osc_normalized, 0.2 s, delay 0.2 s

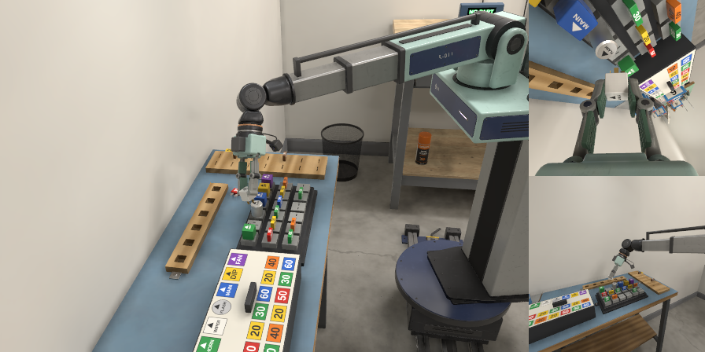R 758 328 952, 11 58 -81, -68 63 36, 27. Base. Camera 709 1254 1588, 0 -84 -54, -100 3 -6

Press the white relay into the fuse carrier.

[-0.014, 0.046, -0.109, -0.074, -0.103, 0.189, 1.00, 0.000, 0.000, 0.000]
